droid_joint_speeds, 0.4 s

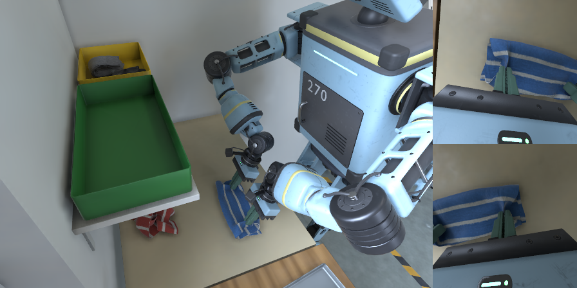R joints 88 13 -125 110 37 -73 -57, 365 -53 800, 42 -3 -90, -8 -100 0, 2. L joints 88 25 -124 114 33 -66 -70, 379 104 801, 41 -3 -91, -6 -100 0, 2. Torso joints 502. Base. Camera 669 521 1553, -29 -71 -65, -93 36 1

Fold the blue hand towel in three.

[0.01, 0.00, -0.05, 0.02, -0.03, 0.02, 0.05, 0.81, -0.01, 0.02, -0.02, 0.00, -0.04, 0.01, 0.01, 0.80, -0.001, 0.000, 0.000, 0.000]
